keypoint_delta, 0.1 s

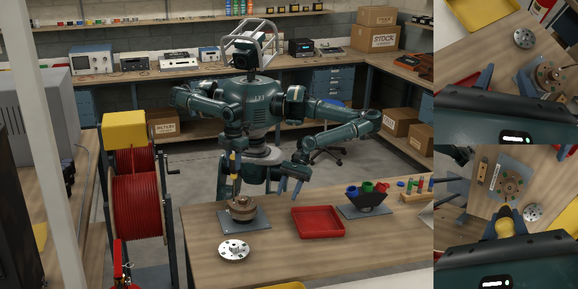R 40 706 1358, 0 100 0, 73 0 -68, 29. L 232 802 1295, -43 71 -56, -79 0 61, 50. Base. Camera 962, -1 42 91, 100 3 0

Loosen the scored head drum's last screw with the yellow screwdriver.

R501501499527500484472500515 L500500500 B500500500
